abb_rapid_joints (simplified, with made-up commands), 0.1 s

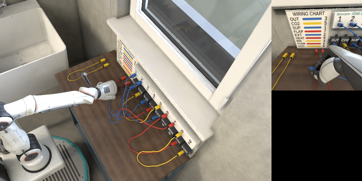R joints -1 -7 127 43 23 -17, 605 129 18, 16 55 -82, 96 -28 0, 0, tips 24 51 174, 23 82 175, 9 62 98, -14 57 87, -30 57 79. Torso joints 179. Base. Camera 226 -631 1248, 35 43 -83, 83 -56 7
MoveAbsJ [-1.3,-7.5,126.6,43.1,22.9,-16.6], v10, fine, tool0;
g_MoveTo 0.0;
Set_thumb [24.3,50.7,174.1];
Set_index [22.9,81.5,175.4];
Set_middle [9.0,62.1,97.7];
Set_ring [-13.6,57.1,87.0];
Set_little [-29.8,56.7,78.6];
Set_torso [178.7];
Set_base [0.0,0.0,0.0];

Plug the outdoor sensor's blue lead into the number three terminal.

MoveAbsJ [-1.4,-7.3,126.8,43.3,22.6,-16.7], v30, fine, tool0;
Set_thumb [23.3,64.5,169.9];
Set_index [24.9,68.4,171.3];
Set_middle [9.0,62.1,93.7];
Set_ring [-13.6,58.1,83.0];
Set_little [-29.8,57.7,75.6];
